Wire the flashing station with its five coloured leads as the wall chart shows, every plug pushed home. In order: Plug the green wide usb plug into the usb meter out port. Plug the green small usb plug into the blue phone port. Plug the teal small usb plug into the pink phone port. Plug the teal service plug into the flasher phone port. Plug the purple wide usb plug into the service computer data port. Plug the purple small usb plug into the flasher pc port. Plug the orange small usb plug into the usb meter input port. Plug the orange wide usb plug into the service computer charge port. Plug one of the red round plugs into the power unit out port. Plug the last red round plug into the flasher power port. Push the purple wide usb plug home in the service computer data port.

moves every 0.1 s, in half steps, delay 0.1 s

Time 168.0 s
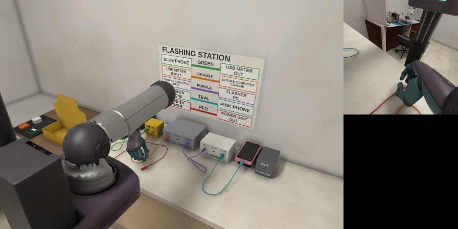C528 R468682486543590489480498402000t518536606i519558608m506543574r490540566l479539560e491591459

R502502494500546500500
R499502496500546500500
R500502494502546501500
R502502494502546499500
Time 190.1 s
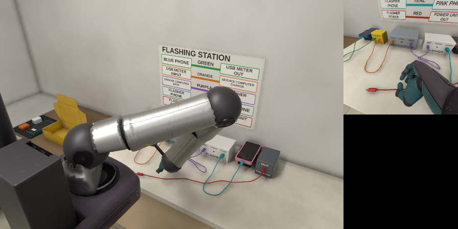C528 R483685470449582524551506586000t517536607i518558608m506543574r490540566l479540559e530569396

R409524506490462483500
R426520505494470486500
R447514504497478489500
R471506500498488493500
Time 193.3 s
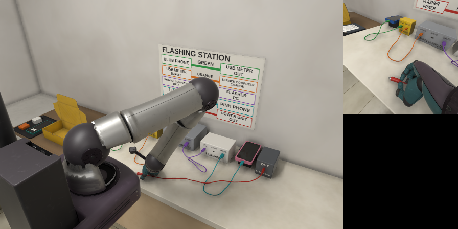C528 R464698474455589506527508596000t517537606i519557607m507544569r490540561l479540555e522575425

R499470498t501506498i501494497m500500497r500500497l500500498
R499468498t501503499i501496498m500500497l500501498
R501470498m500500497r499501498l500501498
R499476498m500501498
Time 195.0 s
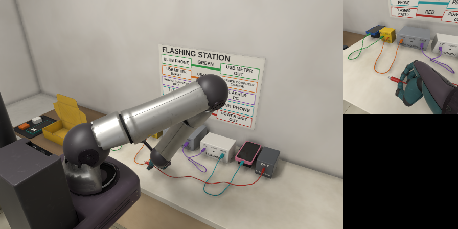C528 R474686476450584522550508586000t518537606i519557608m507545563r490542557l478542552e526568411

R558482510508544508500
R559486510507546506500
R561490511503546503500
R561494511502548501500
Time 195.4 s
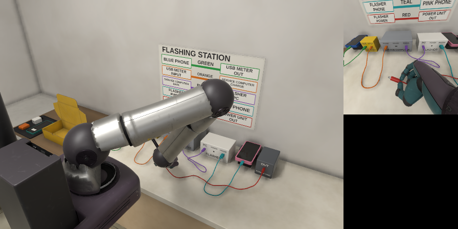C528 R485682479453578540572508569000t518537606i519557608m507545563r490542557l478542552e529569405

R561494511502548501500
R561494511502548501500t500504499i501495497
R561494511502546501500e496504513
R561496511501546498500e495504517
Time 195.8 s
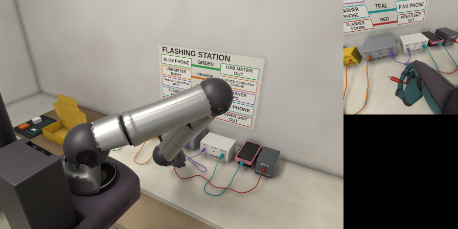C528 R496681482465577553588508546000t518536606i519556607m507545563r490542557l478542552e528569406

R561496511501548498500
R561496511501548498500r500501500
R561494513500548500500
R559494510500548500500
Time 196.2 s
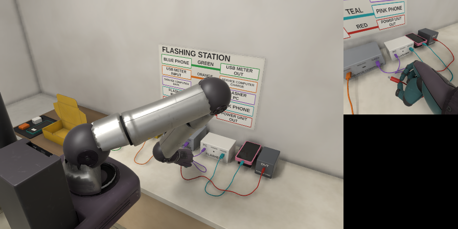C528 R506680484479577560597508523000t518536607i519556607m507545563r490542557l478542552e527569409

R561494511502548501500
R559494512502546499500
R561496513501546498500
R559498512498546499500
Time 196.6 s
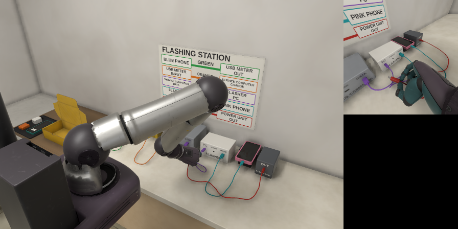C528 R519679487499577564599508492000t517536607i519556607m507545563r490543557l478542552e526570413

R557502512494544500500e493512527
R556512509486542505500e492516529
R551522510479538507500e492518531
R547530511476532510500
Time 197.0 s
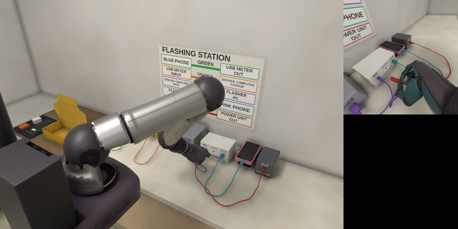C528 R530680489515579560594508466000t517536607i519556607m507545563r490543557l478542552e525572418

R542532514476528512500
R535528518480520511500t500505497i500497498
R529522523485514508500
R521514522
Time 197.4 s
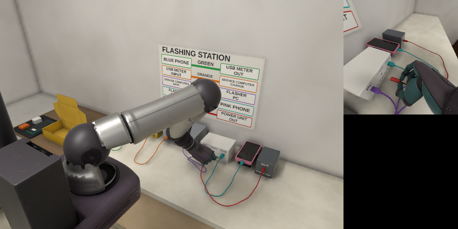C528 R538686491519587546586508450000t517536607i519556607m507545563r490543557l478542552e523576423

R514508518495504503500
R508502510
hold
hold
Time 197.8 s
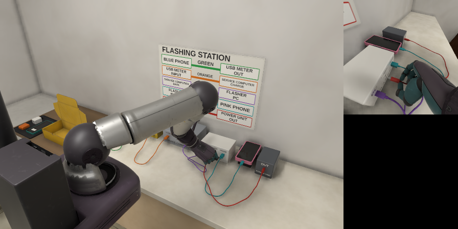C528 R541688494518589542584508446000t517536607i519556607m507545563r490543557l478542552e522578426

hold
R502498501498502501500
R505498504495504503500
R505498505493506504500
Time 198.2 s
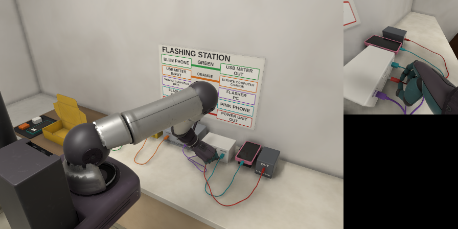C528 R541688494518589541584508446000t517536607i519556607m507545563r490543557l478542552e522579426

R505498505492506506500
R503500503493504504500
hold
hold
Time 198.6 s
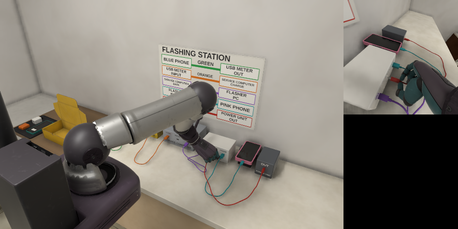C528 R542688495517592536582508443000t517536607i519556607m507545563r490543557l478542552e521579427

R499498498
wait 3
R500498500
R502498501
R501498502
R501498502
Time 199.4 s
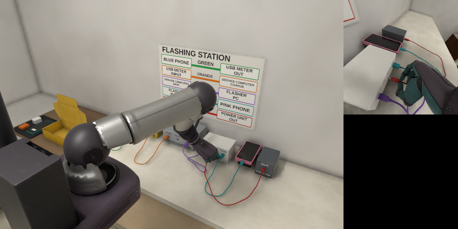C528 R542688495517592536582507443000t517536607i519556607m507545563r490543557l478542552e521580428

R501498502
R501496504
R503496505
Rt502505497i501496498
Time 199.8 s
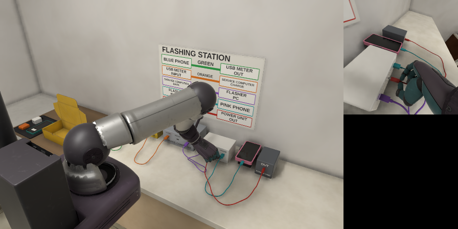C528 R543688496517592536582507443000t517537607i519556607m507545563r490543557l478542552e521580428

R501498502i501495498r500500499
Rt502506497i501494497
Rt502507496i501493496
Rt502508496i501492496
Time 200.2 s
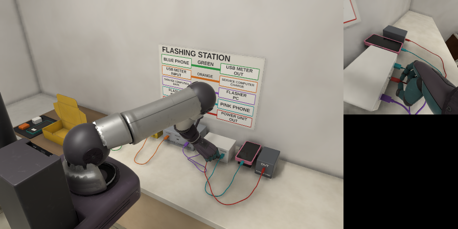C528 R543688497517592536582507443000t517537606i519556607m507545563r490543556l478542551e521580428

Rt503509495i502491495
R501498502l500500499
R503498505
R504498507
R504498509
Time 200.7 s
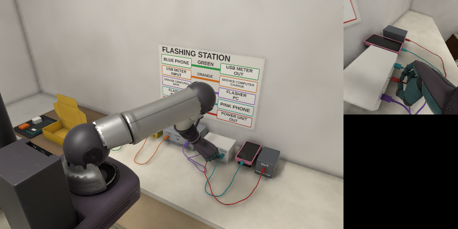C528 R543688497516592536582507443000t517537606i519556607m507545563r490543556l478542551e521580428

R506498510
R506498510
R507496512
R507496512
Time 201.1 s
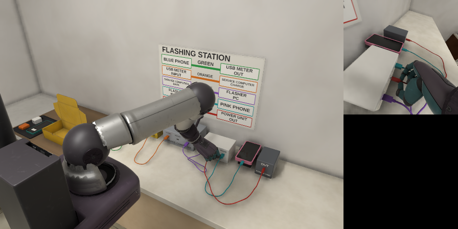C528 R543688497516592535582508443000t517537606i519556607m507545563r490543556l478542551e520581429

R507496512
hold
hold
hold
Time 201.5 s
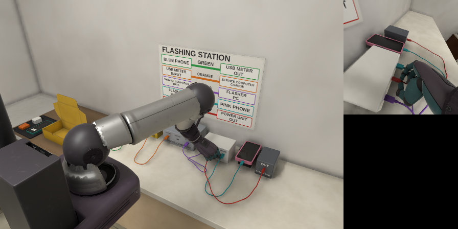C528 R544688498516592535582508443000t516537606i519556607m507545563r490543556l478542551e520581430

R501496502
R501498498
R499498498
R497498495t502509495i501492496
Rt501506496i500495497m500500502r500499502l500499501
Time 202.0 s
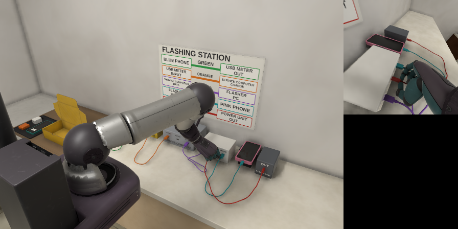C528 R543689498516592536582508443000t517537606i519556607m507545563r490543556l478542551e520581429

Rt501500499i500501499m500500506r500499503l501499503
Rt500496501i499505501m500501508r500498508l501498507
Rt500495501i499505501m500499509r500499505l501499505
Rt500495501i499505501
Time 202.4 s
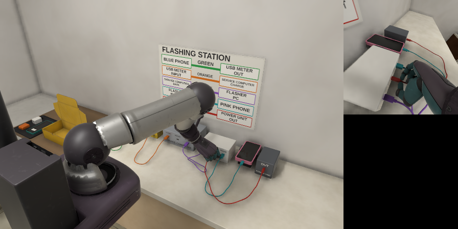C528 R543688498517592536582507443001t517536606i519559607m507545570r490541561l479540555e520581429

Rt501498500i500501500r500500502l500500502
hold
Rr500500502
Rr500500502l500500502
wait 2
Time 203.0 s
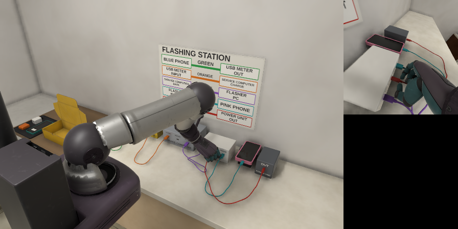C528 R543688498517592536582507443005t518532606i518561608m507543574r490541565l478539559e520581429

R497490495501500498500
R494480492503500497500
R487468486505500491500
R479460486510500488500
R464460494517500484500
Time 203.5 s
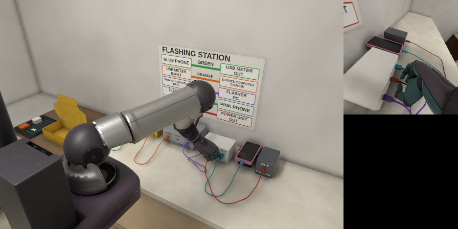C528 R543686497519591537582506443005t518532606i518561608m507543574r490541566l478539560e520578429

R452466508524500482500
R435478524523498484500
R420490540520498487500e477514539
R408498554512496495500
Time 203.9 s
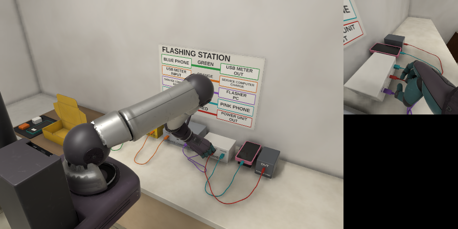C528 R536680498527584547583505444005t518532606i518561608m507543574r490541566l478540560e518574430

R403502560506494502500
R407500559496494507500
R417500552487494511500
R437498539484496512500
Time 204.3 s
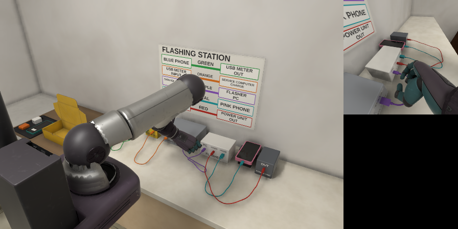C528 R522679507527581551584506446005t518532606i518561608m507543574r490541566l478540560e513577439

R458496526484496512500
R476496512
R491498504495498505500
hold
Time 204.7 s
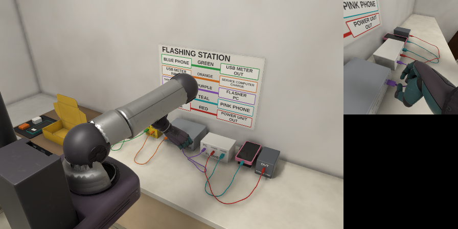C528 R511680514520588544585507448005t518532606i518561608m507543574r490541566l478540560e508578444

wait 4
R501498496
R503498497
hold
hold
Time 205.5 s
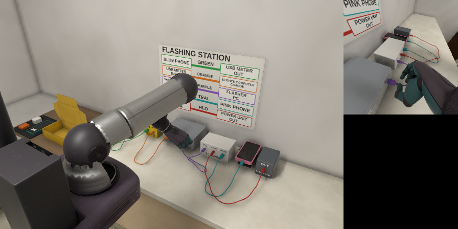C528 R511680514519588543585507448005t518532606i518561608m507543574r490541566l478540560e508578444

hold
R502510499
R504524501
R504534501
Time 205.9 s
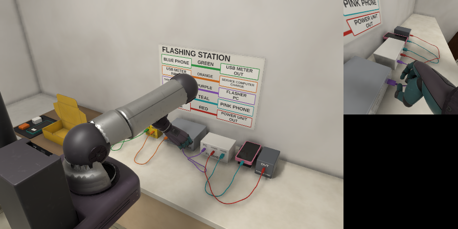C528 R511680514519588543585507448005t518532606i518561608m507543574r490541566l478540560e508579444

R504534501
R504526501
R504520501
hold
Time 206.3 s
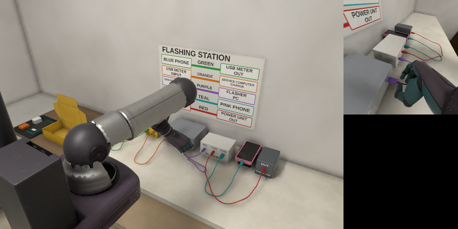C528 R512686515519588543585507448005t518532606i518561608m507543574r490541566l478540560e508583445

hold
R501500498
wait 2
R500498500
R502498501
R501502502
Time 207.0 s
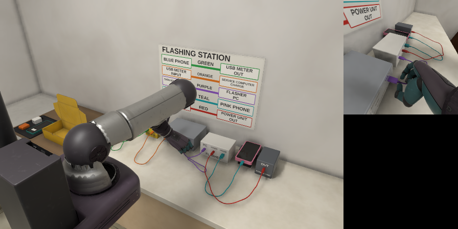C528 R512687515519588543585507448005t518532606i518561608m507543574r490541566l478540560e507584446

R502506501
R500506500
R499504498
R499502498
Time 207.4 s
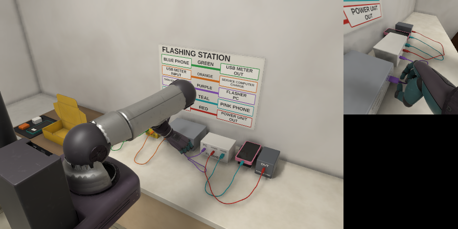C528 R513688516519588543585507448005t518532606i518561608m507543574r490541566l478540560e507585446

hold
Rt499505500i500495500
hold
Rt500504500i501495500
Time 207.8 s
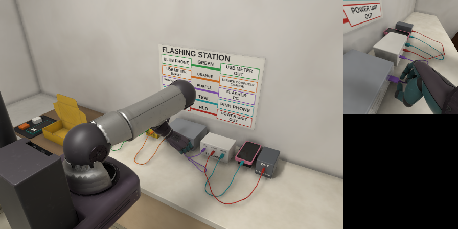C528 R512689516519588543585507448004t518533606i518560608m507543574r490541566l478540560e507585446

Rt500502500i500495500
Ri500495500
Rt500499499i500498499
Rt501507496i502492495m500500498r500500498l501500498
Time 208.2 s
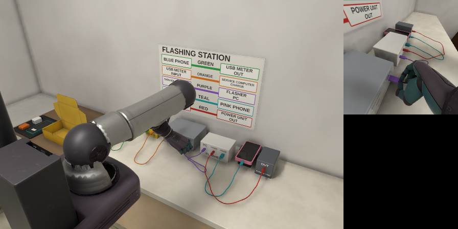C528 R512689516519588543585507448000t517537607i519555608m507543574r490541566l478540560e507585446

Rt502514492i503486491m500500497r500500497
Rt502516491i503485490m500500497l501500497
Rm500500497r500500497
Ri503486491m500500497r500500497l501500498
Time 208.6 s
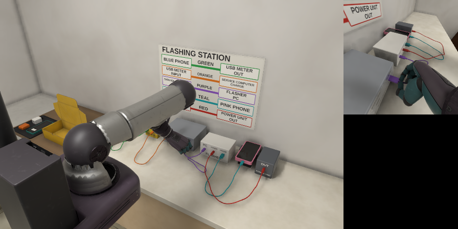C528 R512689515519588543585507448000t517538605i519552607m507543571r490541563l479540557e507585446

Rm500500497l501500498
Rt502512493i502488493m500500497r500500497l500500498
R500498500t502511494i502489494m500500497l500500498
Rt502512493i502488493m500500497r500501497l500500498
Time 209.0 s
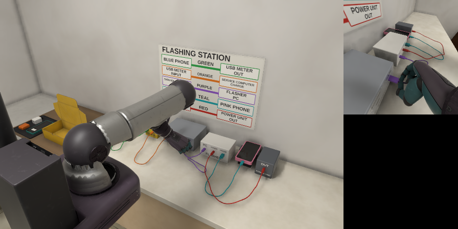C528 R512689515519588543585507448000t517538606i519552607m507544568r490540560l479540555e507585446

R498498499t503514492i503486491m500500497r500501497l500501498
Rt503515491m500500497l500501498
Rm500501498r500501498
Rl500501499
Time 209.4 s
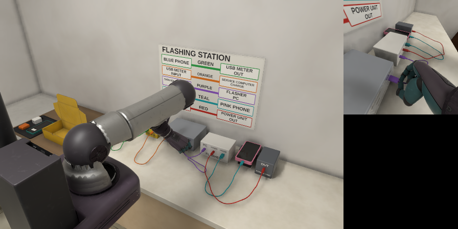C528 R512689516519588543585507448000t517538606i519552607m507544564r490541557l478541552e507585446

hold
Rm500501499r499502499l500501499
R502498501
R505498504
R507498506
R508498508
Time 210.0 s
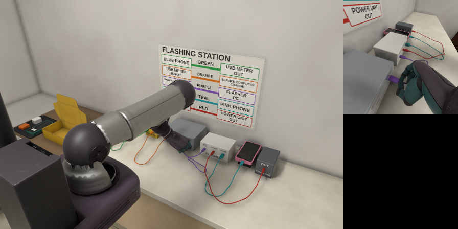C528 R512689516519588543585507448000t517538606i519552607m507545562r490543556l478542551e507585446

R508498508
hold
hold
R505496504
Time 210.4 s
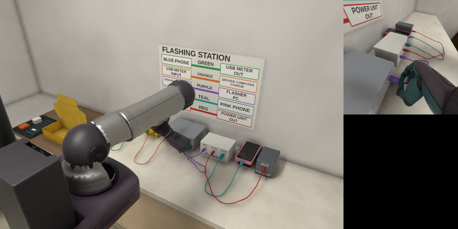C528 R512689516519588543585507448000t516538605i519552607m507545562r490543556l478542551e507585447

R502496499e505504495
R501496498
R499498496
Rt503510494i502491494m500500502r500499502l500499501
